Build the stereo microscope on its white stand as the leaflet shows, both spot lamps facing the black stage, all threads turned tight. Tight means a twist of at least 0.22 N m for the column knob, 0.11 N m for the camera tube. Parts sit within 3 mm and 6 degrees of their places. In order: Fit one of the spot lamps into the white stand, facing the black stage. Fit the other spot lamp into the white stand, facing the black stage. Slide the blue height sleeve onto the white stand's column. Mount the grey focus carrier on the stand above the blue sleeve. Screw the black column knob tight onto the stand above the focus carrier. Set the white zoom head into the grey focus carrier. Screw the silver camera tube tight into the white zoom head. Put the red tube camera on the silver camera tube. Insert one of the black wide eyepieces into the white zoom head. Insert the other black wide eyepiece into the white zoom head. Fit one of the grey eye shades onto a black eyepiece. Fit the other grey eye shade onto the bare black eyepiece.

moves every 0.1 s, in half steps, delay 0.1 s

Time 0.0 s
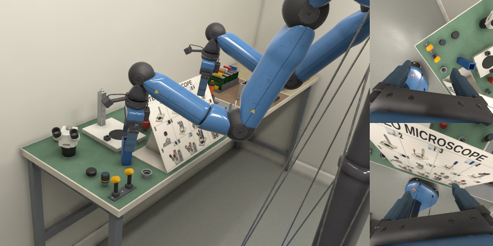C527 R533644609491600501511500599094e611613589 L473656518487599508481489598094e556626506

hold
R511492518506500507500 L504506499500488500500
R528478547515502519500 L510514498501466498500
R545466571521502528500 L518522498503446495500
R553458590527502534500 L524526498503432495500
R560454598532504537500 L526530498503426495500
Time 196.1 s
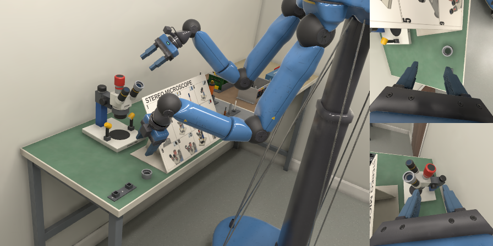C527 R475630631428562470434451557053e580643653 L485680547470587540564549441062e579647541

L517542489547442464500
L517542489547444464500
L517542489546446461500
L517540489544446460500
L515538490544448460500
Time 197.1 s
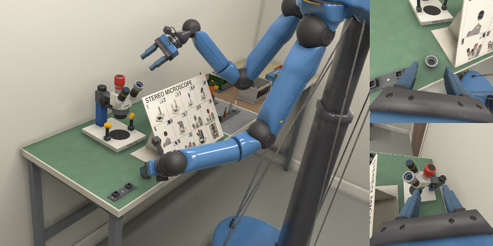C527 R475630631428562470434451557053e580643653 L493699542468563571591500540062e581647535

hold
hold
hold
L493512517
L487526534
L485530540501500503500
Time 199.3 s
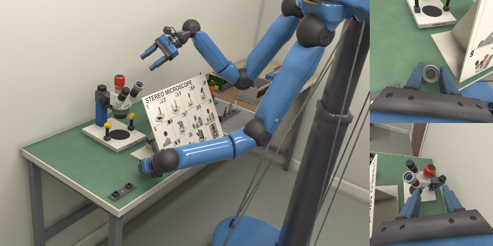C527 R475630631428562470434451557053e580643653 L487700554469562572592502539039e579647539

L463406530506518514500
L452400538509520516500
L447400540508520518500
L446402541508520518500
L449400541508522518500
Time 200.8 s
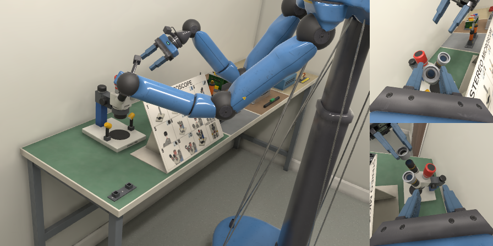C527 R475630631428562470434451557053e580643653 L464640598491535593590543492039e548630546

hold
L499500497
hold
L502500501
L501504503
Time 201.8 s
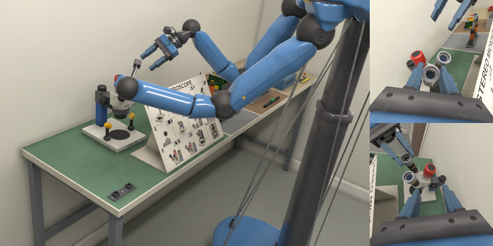C527 R474630631428562470434451557053e580643653 L463643599491534594590544492039e547629547

L498508504
L495510504
L495510504
L496508503
hold
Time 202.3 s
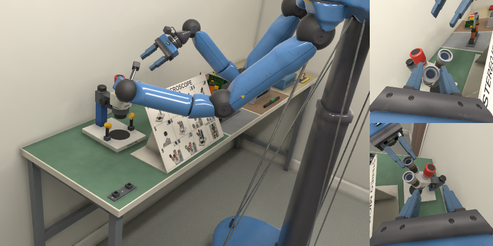C527 R475630631428562470434451557053e580643653 L462645600492534594590544492039e547629547

hold
hold
L500502500500502500514
hold
hold
hold
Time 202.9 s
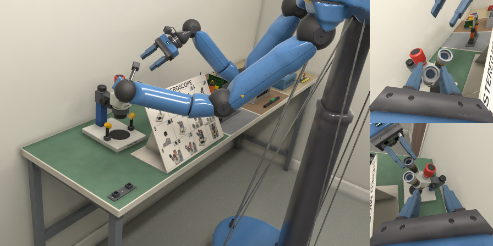C527 R475630631428562470434451557053e580643653 L462646600492534594589544491053e546628547

R502498501 L501498498
R519484508 L501490480
R539466516 L505482457
R556452523 L507474436
R565444526 L509472423
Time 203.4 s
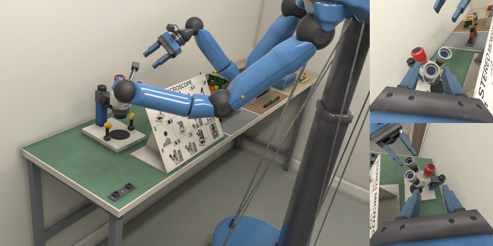C527 R480626633428562470434451557053e581644654 L462644594492534594589544491053e546628544

R569442528 L509468412
R565444528 L509466412
R549456522 L507472427
R534468516 L505482448500500500500
R519484508 L503490474
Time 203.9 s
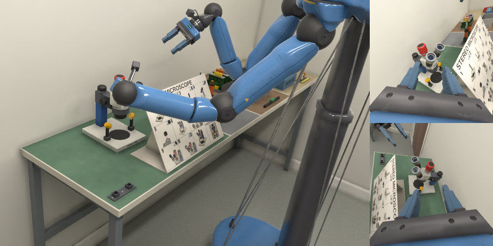C527 R496612640428562470434451557053e580644657 L464636572492534594589544492053e546627534

R507496504 L500496491
R502500501
hold
hold
hold
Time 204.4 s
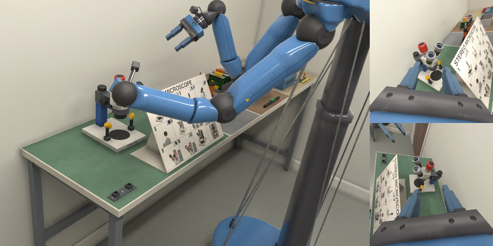C527 R498610641428562470434451557053e580643657 L464635570492534594589544492053e546626534

hold
hold
hold
hold
hold
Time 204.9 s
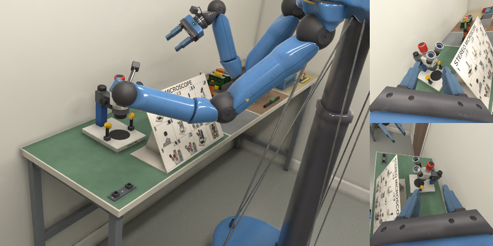C527 R498610641428562470434451557053e580643657 L464635570492534594589544492053e546626534

done
